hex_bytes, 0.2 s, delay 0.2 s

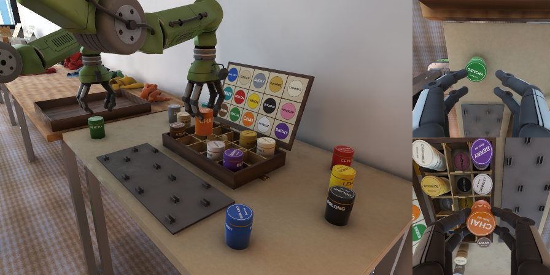R -3 255 783, 0 100 0, -78 0 -63, 33, tips 18 -24 146, 18 25 146, -18 25 146, -18 -25 146. L -374 301 961, 0 100 -1, 78 1 62, 49, tips 19 33 146, 18 -32 147, -18 -33 146, -18 33 147. Base. Camera 1189, 0 39 92, 100 -1 0

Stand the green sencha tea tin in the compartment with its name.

7FD803890800800800DA28008008008008008008008008008008008008017FB7FE8008008009B8800800800800800800800800800800800800800800800
